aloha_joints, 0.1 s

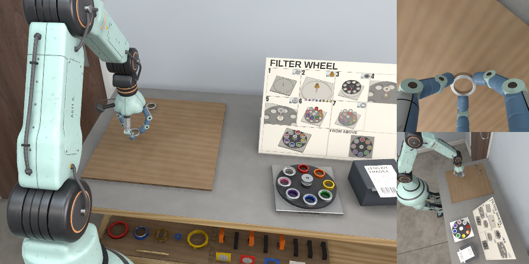R joints 6 23 110 2 40 -2, 446 -49 76, 0 0 -100, 100 -9 0, 33, tips 0 -23 146, 22 12 146, -21 12 146. Torso joints 281. Base. Camera -483 -313 829, 78 5 -63, 5 -100 -2
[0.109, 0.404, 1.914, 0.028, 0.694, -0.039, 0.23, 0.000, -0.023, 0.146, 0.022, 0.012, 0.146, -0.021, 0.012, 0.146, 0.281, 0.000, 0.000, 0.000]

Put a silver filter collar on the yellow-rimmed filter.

[0.222, 0.398, 1.931, 0.045, 0.689, -0.064, 0.13, 0.000, -0.014, 0.143, 0.009, 0.006, 0.141, -0.009, 0.005, 0.141, 0.281, 0.000, 0.000, 0.000]
